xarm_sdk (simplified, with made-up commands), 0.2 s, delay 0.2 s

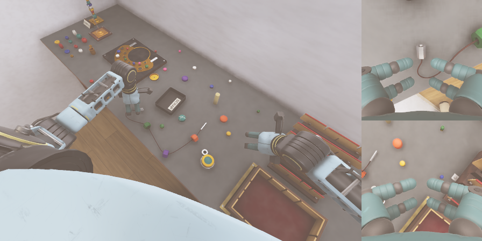R 431 -142 136, 47 15 -87, 29 -96 0, 14, tips 19 -15 109, 19 15 109, -19 16 109, -19 -15 109. L 443 385 26, -3 5 -100, -87 -49 0, 24, tips 19 20 109, 19 -20 110, -19 -20 109, -19 20 109. Base. Head 22 60. Camera 115 25 675, 46 19 -87, 37 -93 0
right.set_servo_cartesian([430.8, -142.1, 135.9, -179.9, -29.8, 17.0])
right.set_gripper_position(105)
right.move_thumb(18.6, -15.1, 109.1)
right.move_index(18.6, 15.0, 108.8)
right.move_middle(-18.6, 15.5, 109.0)
right.move_ring(-18.6, -15.3, 109.0)
left.set_servo_cartesian([442.9, 384.7, 26.0, 180.0, 3.2, -60.4])
left.set_gripper_position(182)
left.move_thumb(18.5, 20.1, 109.4)
left.move_index(18.6, -20.0, 109.5)
left.move_middle(-18.6, -19.7, 108.9)
left.move_ring(-18.6, 19.7, 109.0)
base.move(0.0, 0.0, 0.0)
head.move(21.9, 60.1)

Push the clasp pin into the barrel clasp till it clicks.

right.set_servo_cartesian([369.4, -106.2, 140.7, -177.3, -24.7, 11.2])
right.set_gripper_position(107)
right.move_thumb(18.6, -14.6, 109.3)
right.move_index(18.6, 15.2, 109.0)
right.move_middle(-18.6, 15.4, 109.1)
right.move_ring(-18.6, -15.2, 109.1)
left.set_servo_cartesian([442.4, 385.7, 1.1, 179.9, 3.2, -58.2])
left.set_gripper_position(183)
left.move_thumb(18.5, 20.6, 109.3)
left.move_index(18.6, -20.8, 109.4)
left.move_middle(-18.6, -20.0, 109.0)
left.move_ring(-18.6, 20.0, 109.1)
